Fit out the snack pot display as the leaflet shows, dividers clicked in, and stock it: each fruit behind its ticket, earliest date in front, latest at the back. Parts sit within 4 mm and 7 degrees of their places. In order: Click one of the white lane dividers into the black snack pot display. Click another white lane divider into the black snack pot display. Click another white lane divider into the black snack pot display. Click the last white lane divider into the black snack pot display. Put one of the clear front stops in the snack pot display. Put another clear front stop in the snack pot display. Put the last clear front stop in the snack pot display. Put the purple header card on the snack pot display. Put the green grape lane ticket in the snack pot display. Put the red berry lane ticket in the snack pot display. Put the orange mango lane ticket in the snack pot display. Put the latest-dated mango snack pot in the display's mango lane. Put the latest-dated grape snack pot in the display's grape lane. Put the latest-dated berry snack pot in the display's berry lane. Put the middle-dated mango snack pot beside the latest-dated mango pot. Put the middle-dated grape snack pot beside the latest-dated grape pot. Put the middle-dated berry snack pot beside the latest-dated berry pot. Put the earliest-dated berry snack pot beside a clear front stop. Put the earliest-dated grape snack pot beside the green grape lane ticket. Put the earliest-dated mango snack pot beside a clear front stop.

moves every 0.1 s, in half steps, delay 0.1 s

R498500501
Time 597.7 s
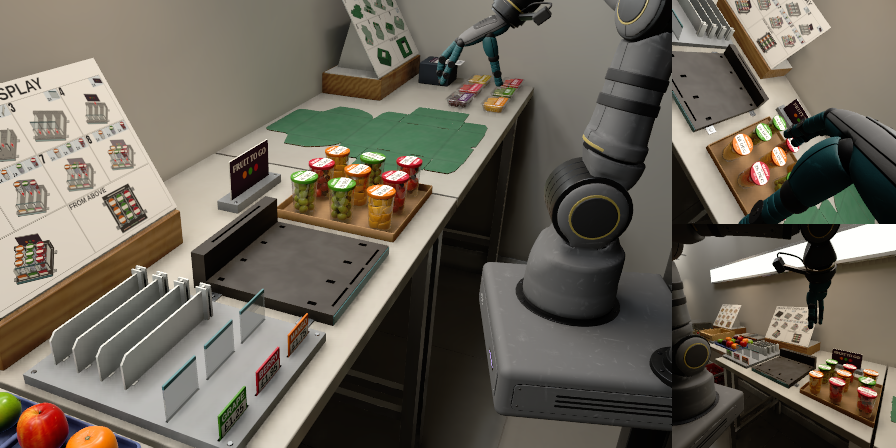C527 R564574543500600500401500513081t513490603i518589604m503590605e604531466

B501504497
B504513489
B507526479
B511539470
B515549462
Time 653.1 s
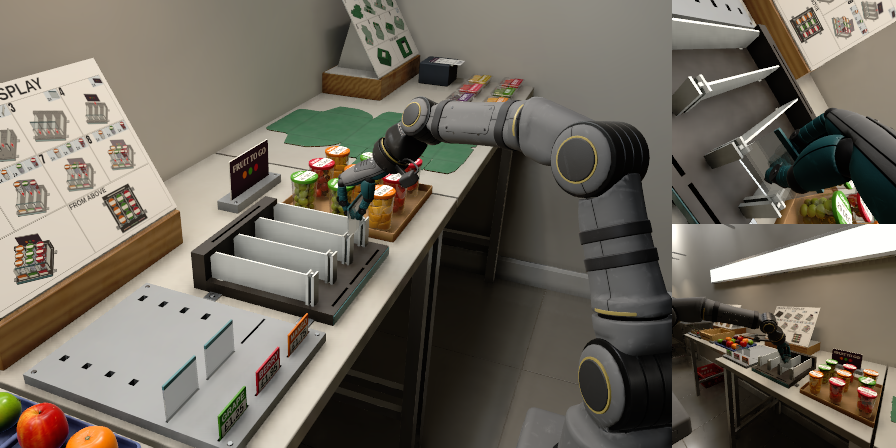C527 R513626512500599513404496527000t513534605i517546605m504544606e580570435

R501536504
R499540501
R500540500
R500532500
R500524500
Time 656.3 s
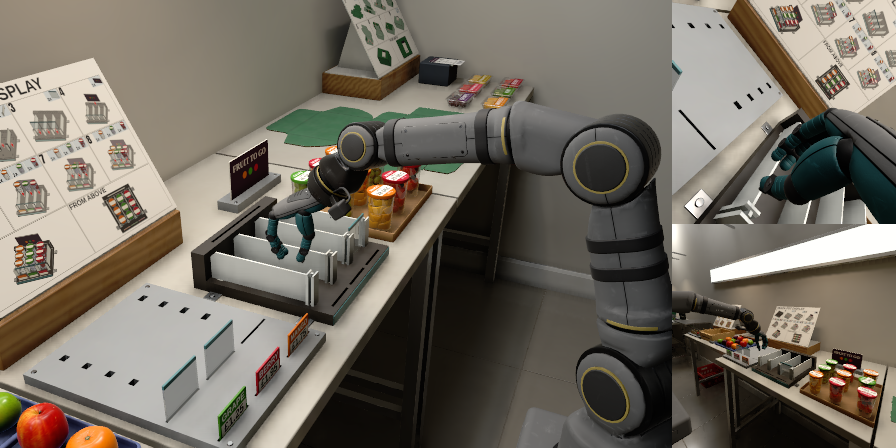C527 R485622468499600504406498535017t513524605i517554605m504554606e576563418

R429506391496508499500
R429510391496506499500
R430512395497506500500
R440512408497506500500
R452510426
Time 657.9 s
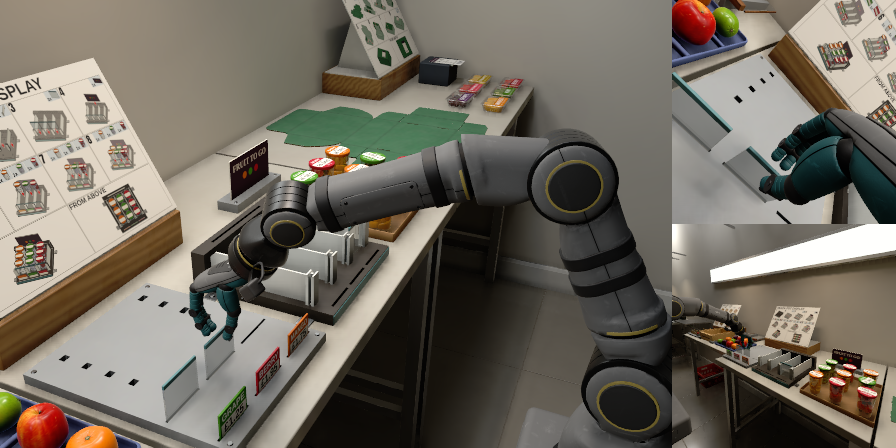C527 R463633434500600500409500542016t513525605i517554605m504554606e563566414

R500532500i500495500m500495500
Rt500503500i500495500m500496500
Rt500503500i500495500m500496500
R501502501t500502500i500494500m500495500
Ri500498499m500500499
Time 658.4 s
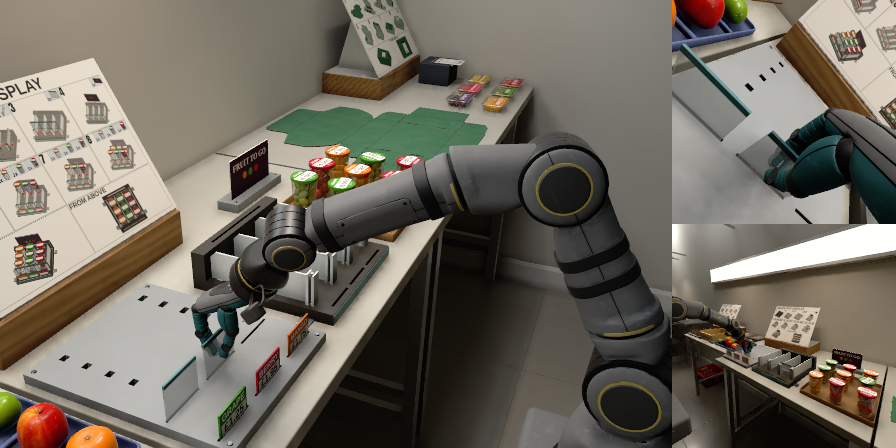C527 R463640434500600499409500542001t513532604i517546606m504546605e561567414

R501496501t500506498i500496498m500499499
R501470501t501510496i500494496m500499498
R500438503t501511496m500498499
R506406509501500501500t501512496i500493496m500496499
R513392518i499492497m500495499
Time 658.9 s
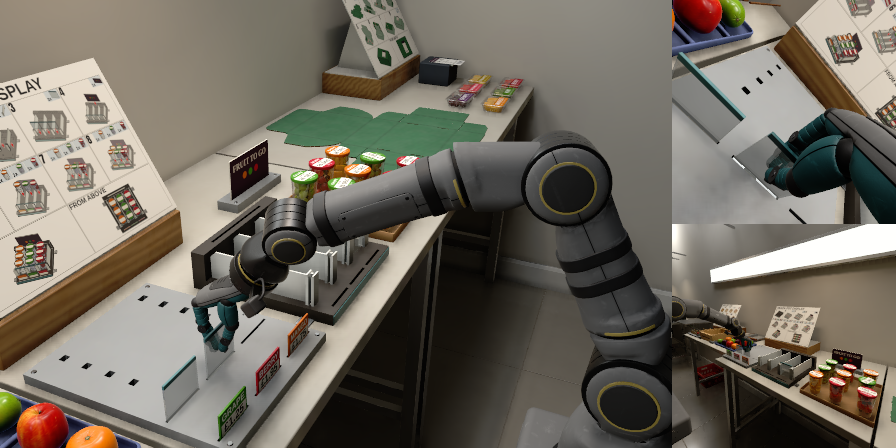C527 R463636434500600499409501542000t513534604i518545605m504546605e563567414

R531404543504500501500
R548428568506500500500
R563458590508500500500
R569480601508500500500
R573492605508500500500
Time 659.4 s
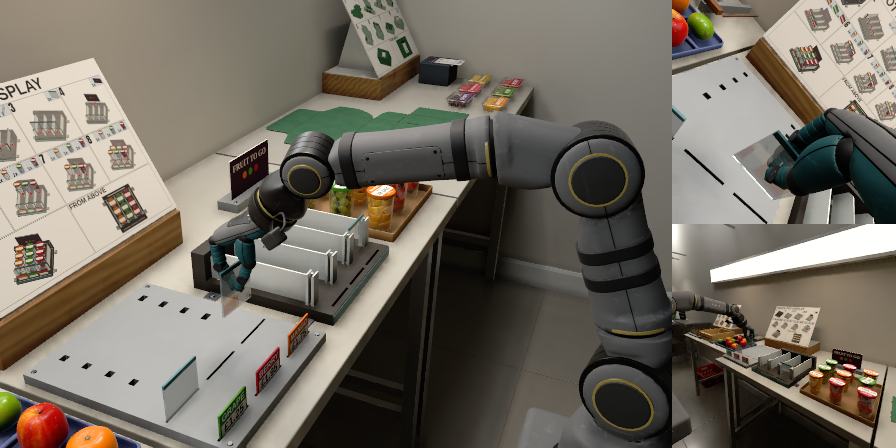C527 R470618444499600503409498542000t513534604i517545606m503545605e571563413

R573496605510500501500
R573498605510500501500
R573498605510500501500
R573500605508500500500
R573500605508500500500
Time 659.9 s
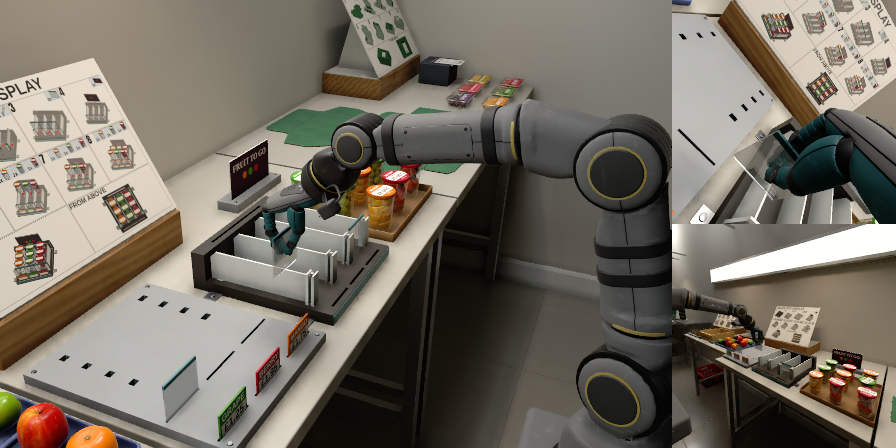C527 R486617467498600510409494541000t513534604i517545606m503545605e577562413

R573504605510500499500
R573508602510500501500
R563512590510500501500
R553512574
R531508545
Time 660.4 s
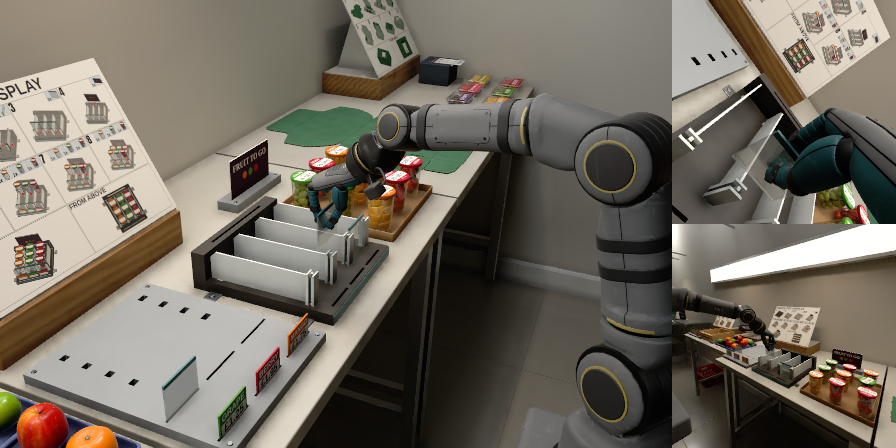C527 R501618489497599516409491541000t513534604i517545606m503545605e580562416

R514504523503500500500
hold
hold
hold
R500502500503498494500m501495497
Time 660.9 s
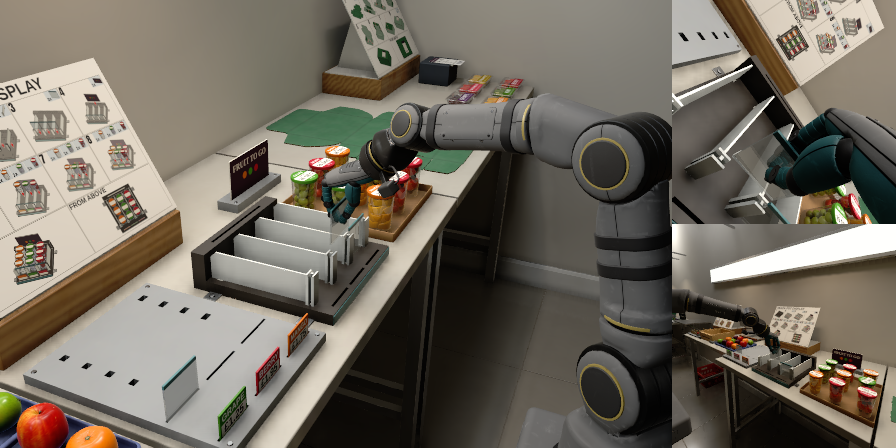C527 R505619495497598519409490540000t513534604i517545606m503545605e580563418

R499506501504496490500
R497508500507496487500
R497510500506496489500
R497510500
R500514500501498496500
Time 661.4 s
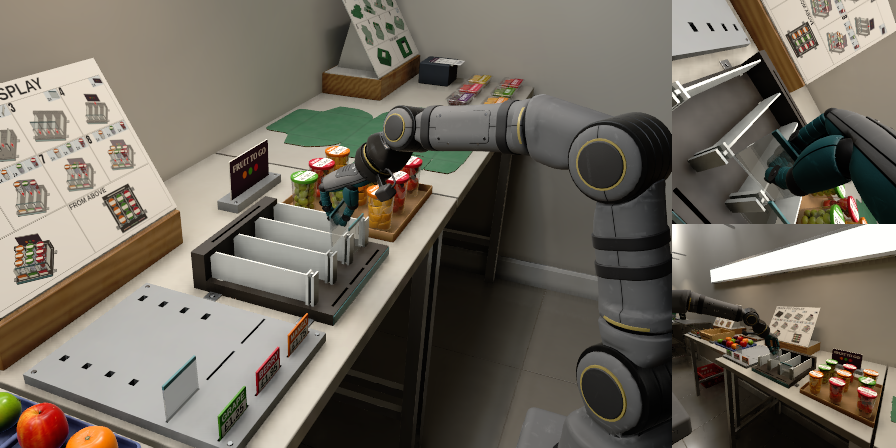C527 R505621495503597522408495538000t513534604i517545606m504545605e579563419

R499514499
R499512496
R497510497
R497510497
R500512500494500503500e506504511
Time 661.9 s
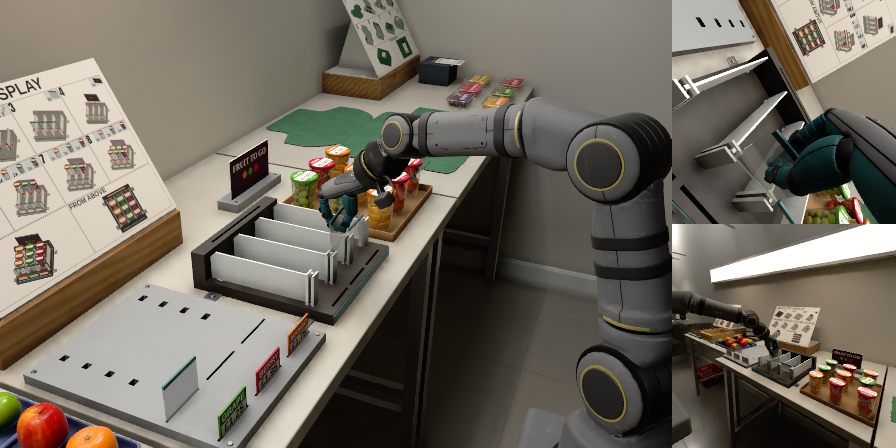C527 R505623495504597523407496537000t513534604i517545606m504545605e579563419

R501514504487500507500
R504518510479500510500
R504524513477500511500
R506536511482500507500
R504548510
